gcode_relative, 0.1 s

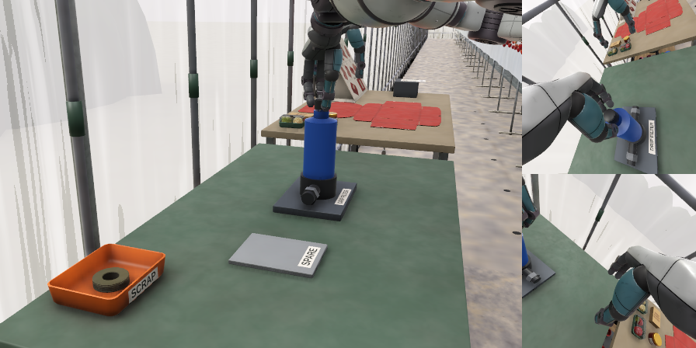R 779 -245 1026, 0 0 -100, 99 17 0, 94, tips 22 0 153, 30 115 155, 5 115 155. L 763 58 995, 0 1 -100, -53 85 1, 40, tips 21 -28 153, 34 -89 154, 9 -87 154. Base. Camera 556 1124 1171, 29 -91 -31, -95 -31 1

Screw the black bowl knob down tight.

T1 G91 G1 X0.0 Y0.0 Z0.0 A0.0 B0.0 C0.0 S94.4
T2 G91 G1 X0.0 Y0.4 Z-0.1 A0.3 B0.5 C6.9 S39.3
